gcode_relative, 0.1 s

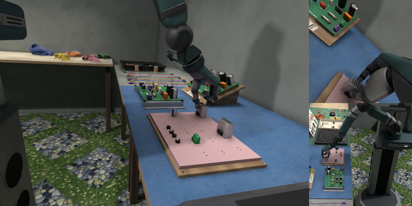R 82 -607 857, 3 -2 -100, -3 -100 2, 8, tips 15 31 124, 15 62 125, 6 44 74. Base. Camera -419 -305 1044, 91 -25 -33, -23 -97 8

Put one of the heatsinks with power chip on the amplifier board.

G91 G1 X0.0 Y0.0 Z0.0 A0.0 B0.0 C0.0 S0.0
M100 (middle) 0.0 0.1 -1.2
